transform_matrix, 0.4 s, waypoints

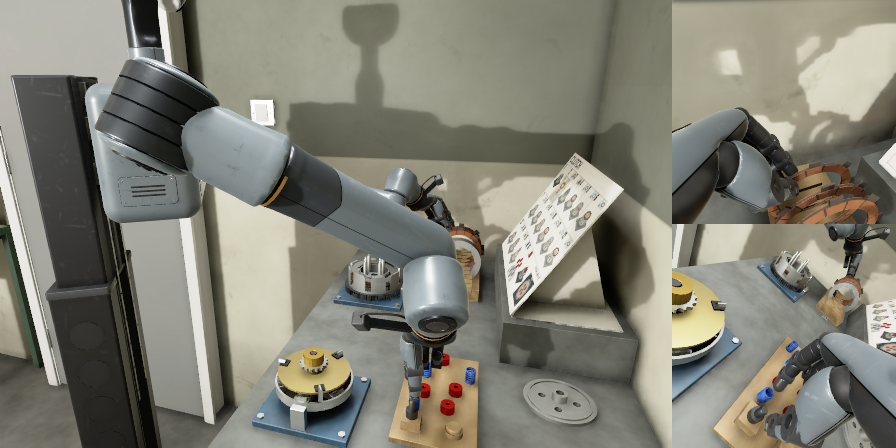R 438 -432 94, 0 0 -100, 40 92 0, 13, tips 17 26 124, 25 67 125, 6 43 75, -13 40 67. L 778 129 137, 51 -24 -83, -51 -86 -7, 0, tips 17 -38 124, 24 -54 125, 6 -54 125, -13 -40 66. Base. Camera 193 -963 524, 22 93 -30, 97 -23 -1
right matrix: -0.917 0.398 0.004 0.438 0.398 0.917 -0.001 -0.432 -0.004 0.000 -1.000 0.094; gripper: 0.013; thumb: 0.017 0.026 0.124; index: 0.025 0.067 0.125; middle: 0.006 0.043 0.075; ring: -0.013 0.040 0.067
left matrix: 0.691 -0.510 0.512 0.778 -0.456 -0.858 -0.238 0.129 0.561 -0.069 -0.825 0.137; gripper: 0.000; thumb: 0.017 -0.038 0.124; index: 0.024 -0.054 0.125; middle: 0.006 -0.054 0.125; ring: -0.013 -0.040 0.066
base: 0.000 0.000 0.000

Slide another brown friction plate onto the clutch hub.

right matrix: -0.917 0.398 0.004 0.438 0.398 0.917 -0.001 -0.432 -0.004 0.001 -1.000 0.093; index: 0.026 0.067 0.125; ring: -0.014 0.040 0.067
left matrix: 0.696 -0.502 0.514 0.777 -0.449 -0.862 -0.235 0.127 0.561 -0.067 -0.825 0.154; thumb: 0.021 -0.068 0.109; index: 0.023 -0.037 0.117; middle: 0.006 -0.039 0.116; ring: -0.013 -0.040 0.062
